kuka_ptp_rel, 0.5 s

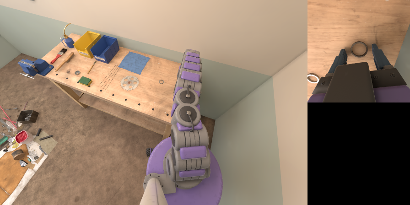R joints 1 29 10 6 0 20 -7, 729 -194 18, 14 -3 -99, -26 -97 0, 68. Torso joints 212. Base. Head -6 62. Camera 40 133 862, 47 -5 -88, -10 -100 0

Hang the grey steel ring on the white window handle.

PTP_REL {A1 0.04, A2 0.24, A3 -0.08, A4 -0.10, A5 0.28, A6 -0.09, A7 0.01}
